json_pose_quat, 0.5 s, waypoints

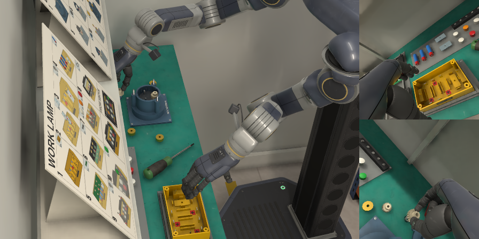R 568 -210 902, -1 0 -100, 98 18 -1, 3, tips 15 33 124, 16 59 125, 7 44 68, -10 41 61, -22 40 55. L 426 247 939, 0 0 -100, -100 0 0, 96, tips 15 12 123, 21 -106 124, 4 -106 125, -13 -107 122, -28 -104 102. Base. Camera 794 1168 2146, -21 -68 -70, -96 27 3
{"right": {"position": [0.568, -0.210, 0.902], "rotation": [0.004, -0.641, -0.768, 0.004], "gripper": 0.003, "thumb": [0.015, 0.033, 0.124], "index": [0.016, 0.059, 0.125], "middle": [0.007, 0.044, 0.068], "ring": [-0.010, 0.041, 0.061], "little": [-0.022, 0.040, 0.055]}, "left": {"position": [0.426, 0.247, 0.939], "rotation": [0.001, 0.707, -0.707, 0.000], "gripper": 0.096, "thumb": [0.015, 0.012, 0.123], "index": [0.021, -0.106, 0.124], "middle": [0.004, -0.106, 0.125], "ring": [-0.013, -0.107, 0.122], "little": [-0.028, -0.104, 0.102]}, "base": [0.000, 0.000, 0.000]}

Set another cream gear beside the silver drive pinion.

{"right": {"position": [0.614, -0.196, 0.827], "rotation": [0.002, -0.706, -0.708, 0.002], "gripper": 0.000, "thumb": [0.016, 0.038, 0.123], "index": [0.017, 0.055, 0.124], "middle": [0.007, 0.044, 0.066], "ring": [-0.010, 0.042, 0.059], "little": [-0.022, 0.040, 0.053]}, "left": {"rotation": [0.001, 0.707, -0.707, 0.001]}}
